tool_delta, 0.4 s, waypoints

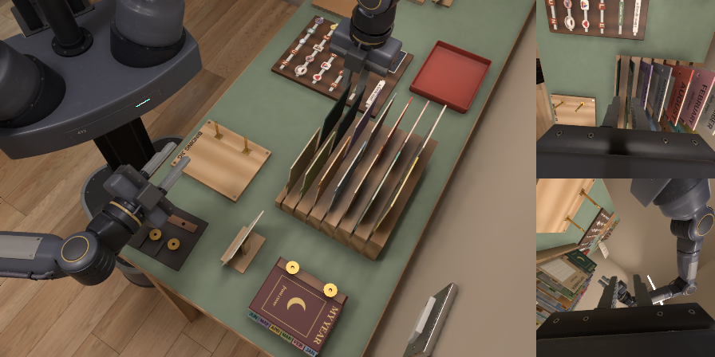R -169 643 408, 53 0 85, -60 -70 38, 25. L 157 633 563, -4 100 3, 84 5 -54, 18. Base. Camera 1654, -1 87 49, 100 1 0

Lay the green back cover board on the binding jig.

R500500500 L502511567500500500500 B500500500
